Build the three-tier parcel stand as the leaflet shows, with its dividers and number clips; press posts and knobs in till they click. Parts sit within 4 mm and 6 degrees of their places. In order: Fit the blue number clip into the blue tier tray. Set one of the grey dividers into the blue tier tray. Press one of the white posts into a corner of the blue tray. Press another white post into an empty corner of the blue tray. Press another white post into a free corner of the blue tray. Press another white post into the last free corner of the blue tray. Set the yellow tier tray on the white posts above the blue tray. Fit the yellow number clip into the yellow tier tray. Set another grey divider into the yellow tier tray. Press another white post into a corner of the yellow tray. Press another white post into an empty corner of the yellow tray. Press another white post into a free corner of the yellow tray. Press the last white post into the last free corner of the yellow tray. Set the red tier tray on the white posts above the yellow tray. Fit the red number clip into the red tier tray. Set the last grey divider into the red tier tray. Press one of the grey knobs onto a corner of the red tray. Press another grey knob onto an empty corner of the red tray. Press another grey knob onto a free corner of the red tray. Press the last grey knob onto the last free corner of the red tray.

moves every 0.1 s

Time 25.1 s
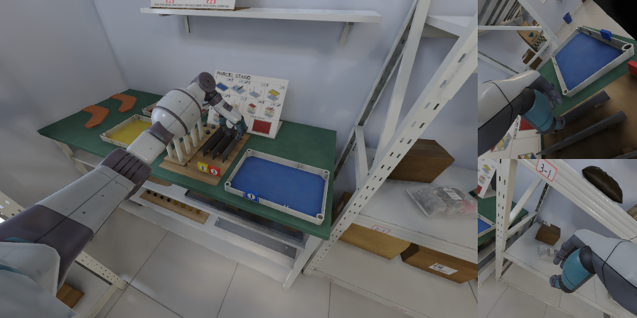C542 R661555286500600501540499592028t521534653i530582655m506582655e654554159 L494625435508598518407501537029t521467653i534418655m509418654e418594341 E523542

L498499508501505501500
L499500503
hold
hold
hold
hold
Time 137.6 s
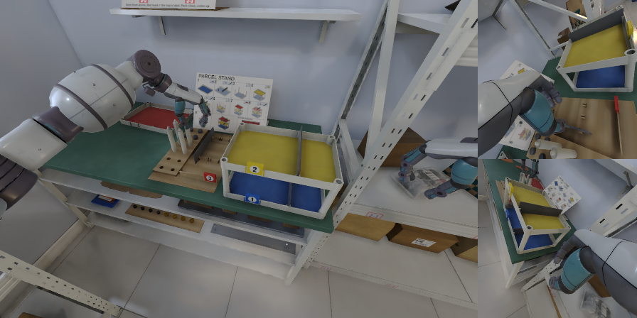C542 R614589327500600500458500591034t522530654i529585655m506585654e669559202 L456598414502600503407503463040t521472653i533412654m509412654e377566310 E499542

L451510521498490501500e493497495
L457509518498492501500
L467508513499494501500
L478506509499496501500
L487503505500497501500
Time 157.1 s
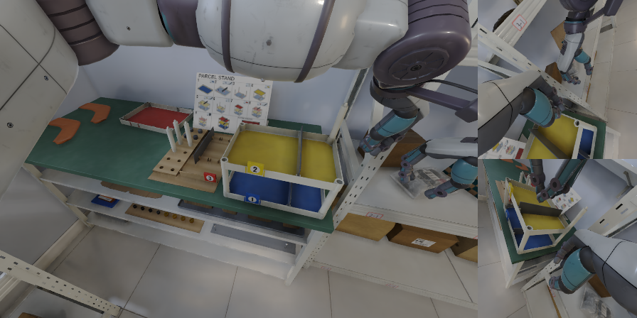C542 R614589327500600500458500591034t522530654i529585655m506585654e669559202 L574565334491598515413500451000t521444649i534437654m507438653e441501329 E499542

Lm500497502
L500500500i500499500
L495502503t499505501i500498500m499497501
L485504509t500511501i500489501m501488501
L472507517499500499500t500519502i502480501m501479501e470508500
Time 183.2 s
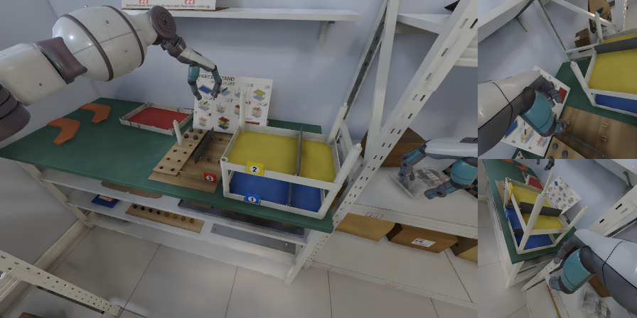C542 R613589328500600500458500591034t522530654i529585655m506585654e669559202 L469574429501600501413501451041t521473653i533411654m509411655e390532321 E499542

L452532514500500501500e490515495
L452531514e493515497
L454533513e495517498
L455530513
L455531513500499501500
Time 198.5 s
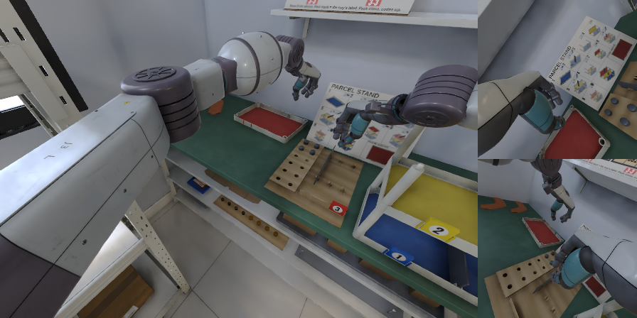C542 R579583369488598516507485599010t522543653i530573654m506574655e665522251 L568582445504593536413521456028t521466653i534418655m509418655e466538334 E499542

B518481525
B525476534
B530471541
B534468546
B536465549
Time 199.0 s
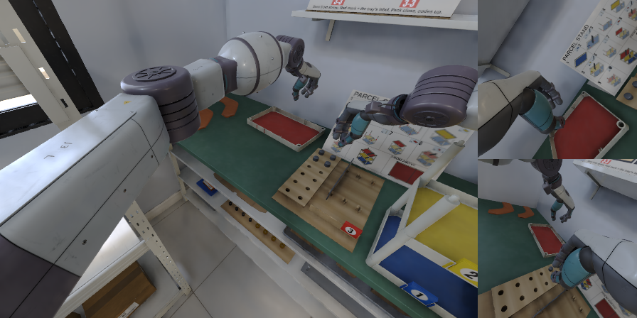C542 R579584368488598516507485599010t522543653i530573654m506574655e666522255 L568582445503593537413520456028t521466653i534418655m509418655e465538334 E499542

B536464550
B536465549
B534467547
B531470542
B526474536
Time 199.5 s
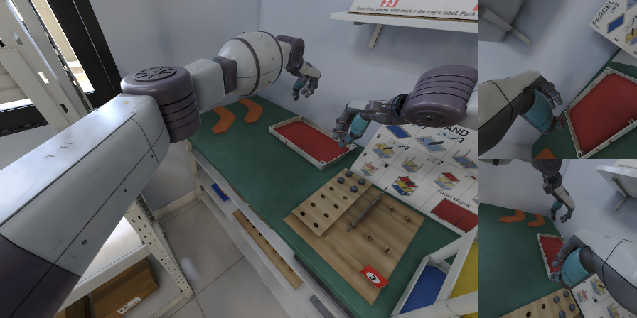C543 R579584368488598515507486599010t522543653i530573654m506574655e664521250 L568582445503593536413520456028t521466653i534418655m509418655e465538333 E499542

B520480528
B513486519
B506493510
hold
hold
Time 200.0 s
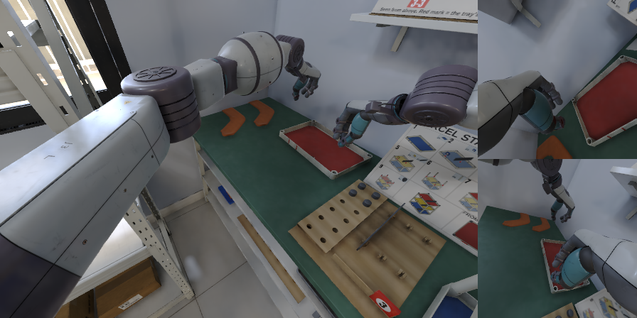C543 R579584368488598515507486599010t522543653i530573654m506574655e664521250 L568582445503593536413520456028t521466653i534418655m509418655e465538333 E499542

hold
hold
hold
hold
hold
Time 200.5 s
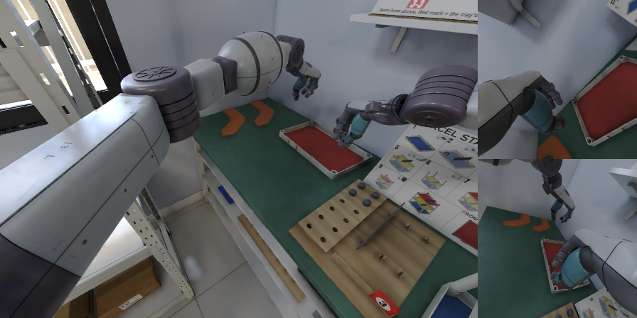C542 R579584368488598515507485599010t522543653i530573654m506574655e665521251 L568582445503593536413520456028t521466653i534418655m509418655e465538333 E499542

hold
hold
hold
R501507509500501500500 L499512502t500498500i500503500m500503500
R503515519 L498522503t500495500i500506500m500505500
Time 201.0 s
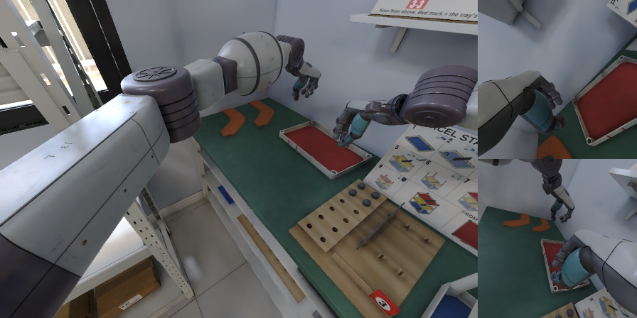C542 R579584370488598516507485599010t522543653i530573654m506574655e664521252 L568583445503593537413520456027t521466653i534418655m509418655e465539334 E499542

R504525532500502501500 L497526503500499500500m500505500
R505531539501503501500 L497519503t500496500i500506500m500505500
R506534543501504501500 L499510502t500496500m500505500
R506535544502504501500e485504535 Lt500496500m500503500
R506534545502504501500 Lt501493498i499504498m500504498
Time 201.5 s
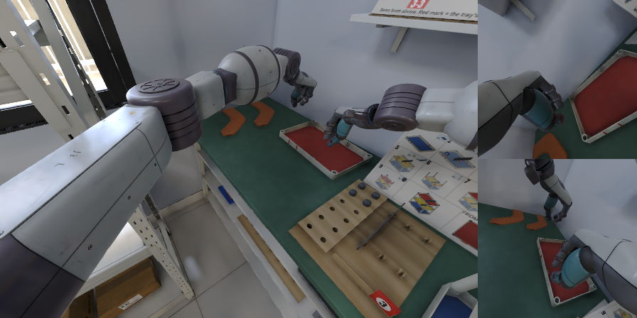C542 R581599388487598517512485598010t522543653i530573654m506574655e658519267 L567591446503593537413521455012t521459653i534426655m509426655e465543333 E499542

R506535544502504501500 L500500499t500499500i500501500m500501500
R506534545502504501500
R506536545502504501500 Lt499502501m500499501
R506535544502504501500
R506533542502503501500e479520532
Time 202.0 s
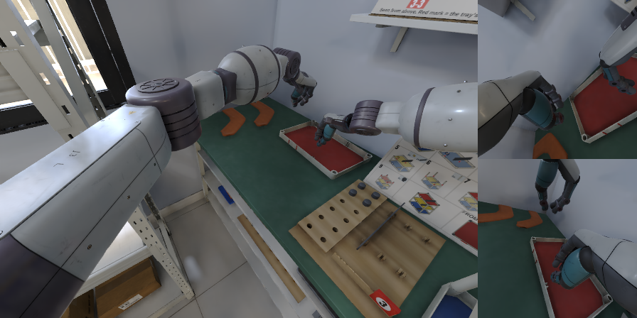C542 R584616411486597519519483597010t522543653i530573654m506574655e648524286 L567591446503593537413520455010t521458653i534427655m509427655e465543333 E499542

R506529537502503501500
R505524531
R503517521501502500500
R502511514501502500500
R502505507
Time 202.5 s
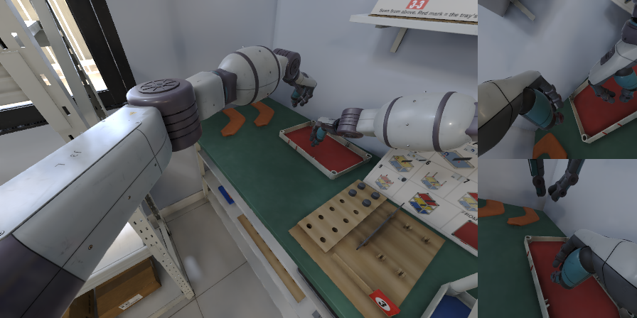C542 R586627424486597521522483596010t522543653i530573654m506574655e640530296 L567591446503593537413520455010t521458653i534427655m509427655e465543333 E499542

hold
hold
hold
hold
R499510500e497500503
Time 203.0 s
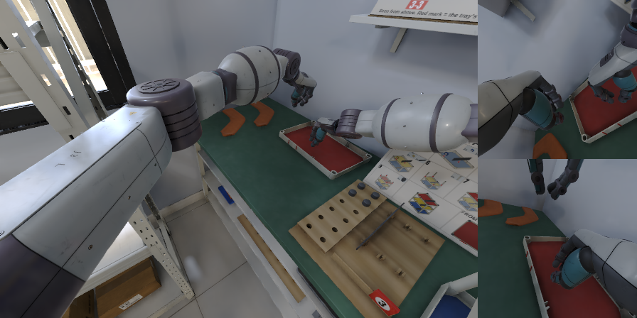C542 R586628425486597521523482596010t522543653i530573654m506574655e639531297 L567591446503593537413520455010t521458653i534427655m509427655e465543333 E499542

R498521500e492502509
R498529500e492508509
R497528500e494513507
R490522494e494509507
R481515488e494502506
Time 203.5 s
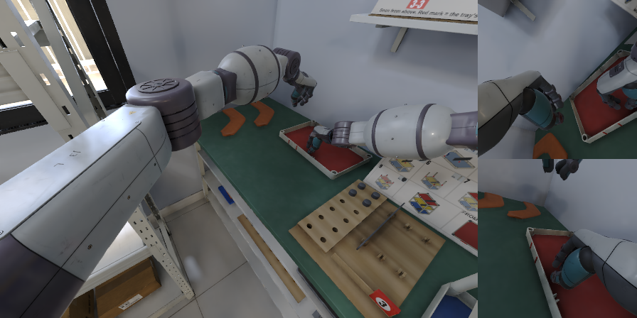C542 R585638425486597521523482596010t522543653i530573654m506574655e636534300 L567591446503593537413520455010t521458653i534427655m509427655e465543333 E499542

R473506483e497499503
R469502481e499501501
R468503480e500502500
R469502480t500497501
R469502480
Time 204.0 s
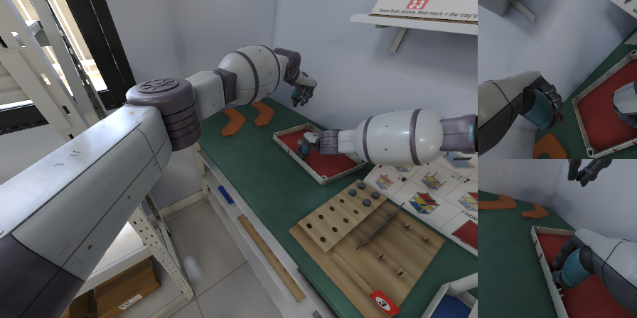C542 R570641416486597522523482596009t521544653i530573654m506574655e635534301 L567591446503593537413520455010t521458653i534427655m509427655e465543333 E499542

R469501480t500497501
R469500480
R468500480t501497501
R468501480t501497501
R469501480
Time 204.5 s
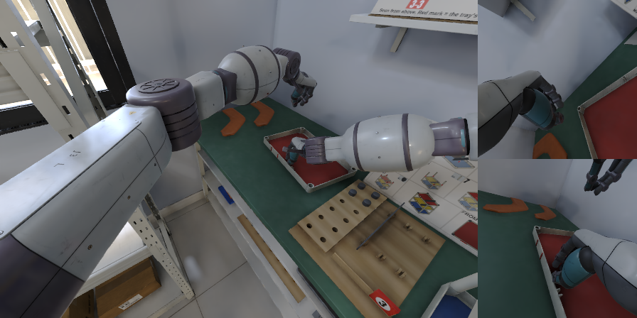C542 R555641406486597522523482596011t521543653i530573654m506574655e633535303 L567591446503593537413520455010t521458653i534427655m509427655e465543333 E499542

R470501480
R469501480
R469501481
R469501481t502498500
R469501481
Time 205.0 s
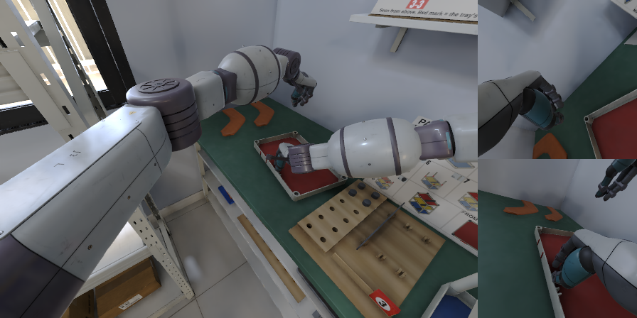C542 R542641397486597521523482596011t521543653i530573654m506574655e629536307 L567591446503593537413520455010t521458653i534427655m509427655e465543333 E499542

R471499482
R483492489
R496483498
R503472502t500500501
R503467502t499501500
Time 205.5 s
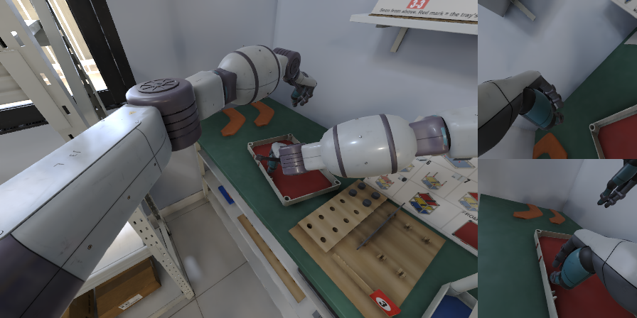C542 R533635392486597521523482596012t523541654i530573654m506574655e627533309 L567591446503593537413520455010t521458653i534427655m509427655e465543333 E499542

R502471501
R501480501500500500500t499502499
hold
R500497500
R500500500
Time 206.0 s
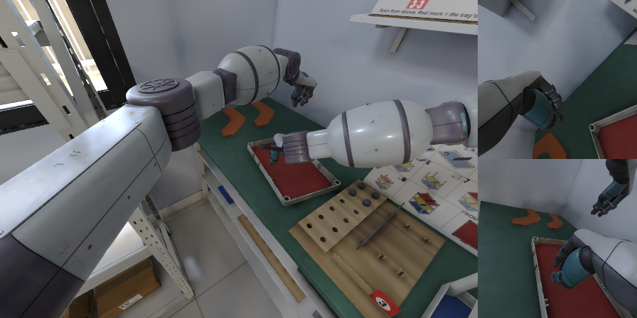C542 R534626392486597521523482596010t522543653i530573654m506574655e628528307 L567591446503593537413520455010t521458653i534427655m509427655e465543333 E499542

hold
hold
hold
R503500493499497498500t500498500i500502500m500502499 L503511498500501500500t500502500i500498500m500498500
R507501486497494496500 L506524496500503499500
R512501477495490493500t500498500m500501500 L510541493500504500500t500501500m500498500e506523498
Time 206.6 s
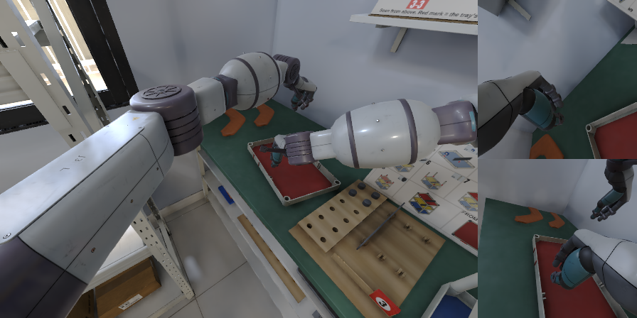C542 R536626388489598518517484597013t521542653i530575654m506575654e630526306 L568597445504593536412521457014t521459653i534425655m509425655e466546333 E499542

R516501471494487491500 L512548492500505500500e509526496
R517500467493486490500e517484481 L514554490500506500500e513530494
R517501465492485490500 L513553491500506499500e515532493
R517502465492485490500 L512547491500505500500
R516502465492485490500 L509539494500504500500
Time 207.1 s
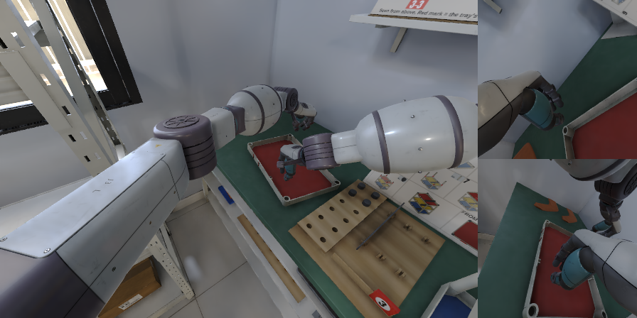C542 R545627371503600506490494599014t521541653i530575654m506575655e637519297 L575622440508593536409521465014t521459653i534425655m509425655e472560330 E499542

R516501466492486490500 L507527496
R515501467492486490500 L505519496500502500500
R514501471493488491500 L502508498
R511501476494490493500
R508501483496493495500
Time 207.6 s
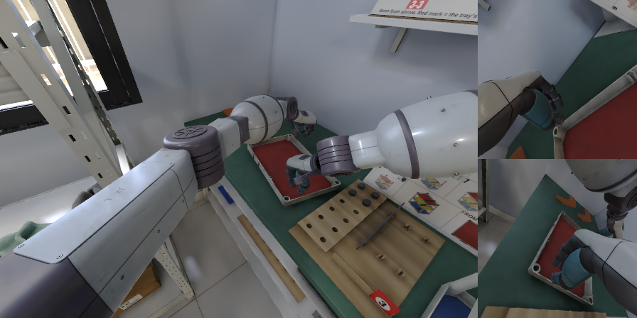C542 R552628356517599497470508595014t521541653i530575654m506575655e640511291 L576628439509593536408521468014t521459653i534425655m509425655e476566328 E499542

R506501489497495496500
R503501494
hold
hold
hold
hold
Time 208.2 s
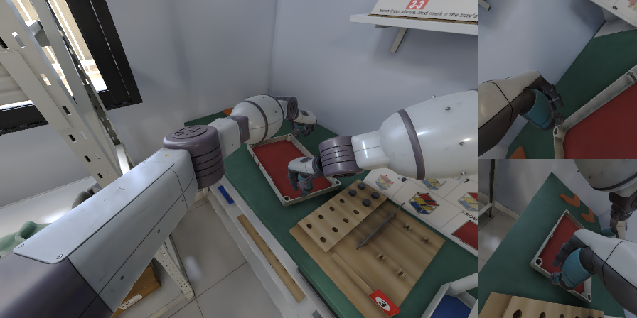C542 R553628354519598496467510594014t521541653i530575654m506575655e641509290 L576628439509593536408521468014t521459653i534425655m509425655e476565328 E499542

R499510500 L501510500500499500500
R499520501499501499500 L502520500
R499527501 L502528500
R500525501500500500500 L501526502
R500521500 L500522500
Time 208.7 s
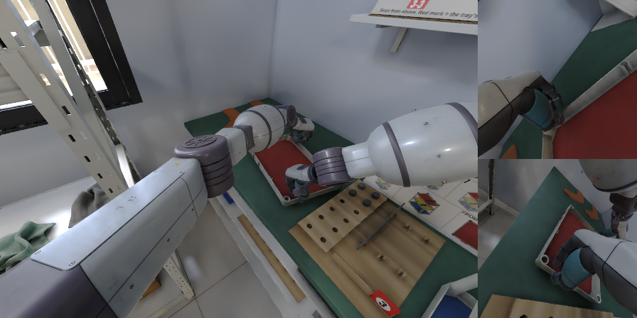C543 R553637354520598495468511594014t521541653i530575654m506575655e638514294 L577637439509593535408521467014t521459653i534425655m509425655e481570325 E499542

R500514499 L500515499
R499507499 L500507499
hold
R500501500
L499500501
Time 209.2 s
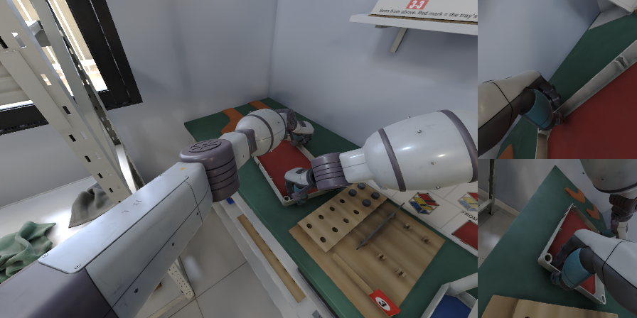C542 R553641354520598496468511594014t521541653i530575654m506575655e638517295 L577641439508593536408521467014t521459653i534425655m509425655e484572324 E499542

hold
hold
Rt500503500i500497500m500496500 Lt500496500i500504500m500504500
Rt500505500i500496500m500495500 Lt500495500i500506500m500505500
Ri500496500m500494500 Lt500495500i500506500m500505500
Rt500504500i500495500m500494500 Lt500495500i500506500m500505500
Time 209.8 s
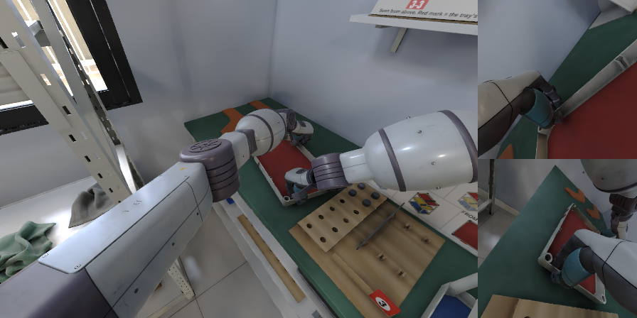C542 R553641354520598496468511594007t521544653i530572654m506571655e638517295 L577641439508593536408521467006t521455653i534430655m509429655e484572324 E499542

Rt500501500i500495500m500494500 Lt500495500i500505500m500505500
Rt500499500i500495500 Lt500499499i500502499m500501499
R500495500t500501500i500499500m500499499 L500496500t501491497i499504498m500504498
R500487500t501510497i500496498m501497498 L500487500t502482493i498508496m499507495
R500479500t502519494i500491496m501494497 L500478500t503477491i497510496m499510495
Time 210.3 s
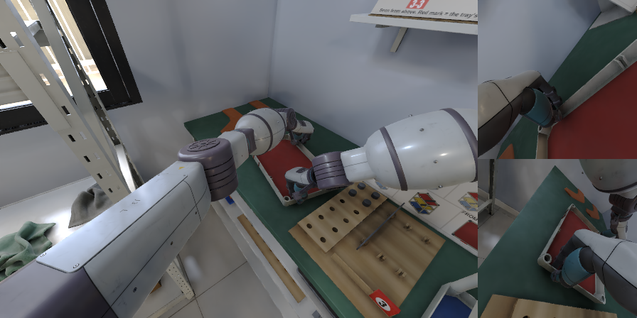C543 R553639354520598496467511594000t522546653i530567654m506566655e638515294 L577639439508593536408521467000t521452653i534434654m509432654e482571324 E499542

R499476500t502523491i500487494m501492496 L500475499e485486508
R500479499 L500478499i498511496m499510495
R500483500i499487494m500492496 L500483500
R500490500 L501490500
R500495501i499487495
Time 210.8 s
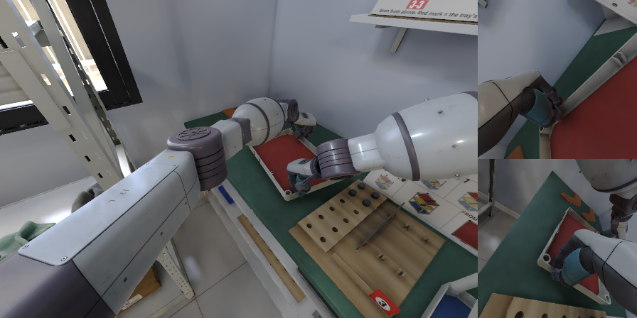C542 R553630354520598496467511594000t522548653i530566654m506566654e639509291 L577630439508593535408521467000t522451653i534434655m509433654e477566328 E499542

hold
hold
hold
hold
R501490500500500501500 L500491499500500501500
R501480500500500502500 L500481500501500502500
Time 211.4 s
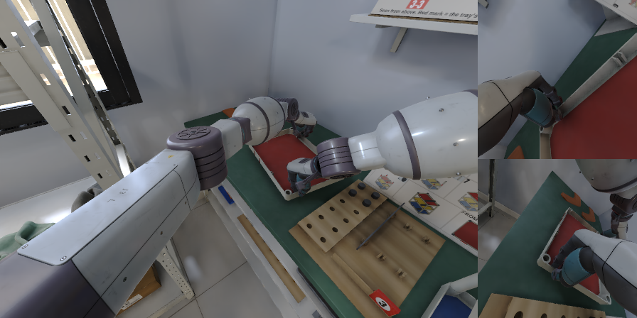C542 R553628354520598496467511594000t522548653i530565654m506565654e640509291 L577629439508593535408521466000t522451653i534434655m509433654e477565327 E499542

R502467500500500503500e511487481 L500467500501499503500
R502460499500500504500e512485477 L501461498501499504500
R503452499500500504500e514482472 L502454499500500504500
R503450499500500504500 L502453499500500504500
R503452500500500504500 L502455499500500504500
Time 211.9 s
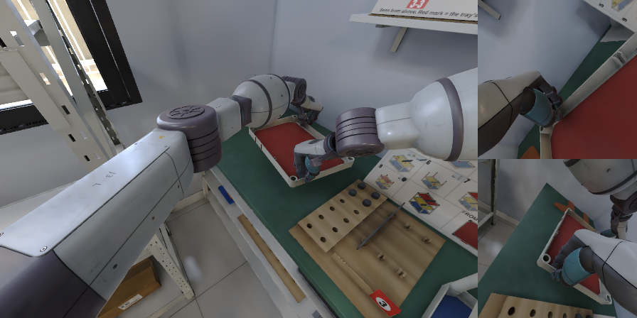C542 R554608354514599496466508594000t522548653i530565654m506566654e646501279 L577610439502593536407516466000t522451653i534434655m509433654e475553330 E499542

R503457500500499504500 L501459500501499504500
R502466500500499503500 L501468499500499504500e504476499
R502473500500500503500 L501474500e504480499
R501480501 L501481500500500502500
R501486501 L500488500
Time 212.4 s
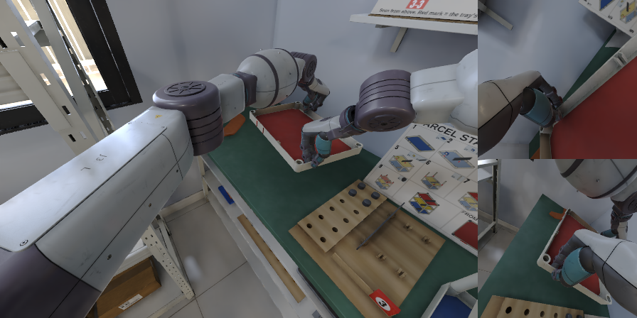C542 R554592354509600497465506594000t522548653i530565654m506565654e649496270 L578595439497593536407511465000t522451653i534434655m509433654e477543331 E499542

L500493500
R501497501
hold
hold
R500500500 L500499499
